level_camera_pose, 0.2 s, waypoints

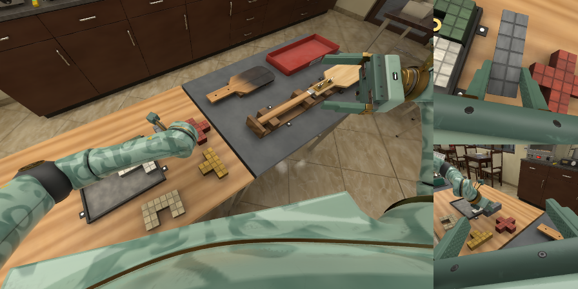R 252 237 305, -97 12 22, 19 -27 95, 110. L -172 491 311, -40 77 49, 78 1 62, 40. Base. Camera 576, 0 86 51, 100 0 0
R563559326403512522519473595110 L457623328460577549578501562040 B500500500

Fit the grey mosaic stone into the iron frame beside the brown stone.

L452620327453577544568501573025
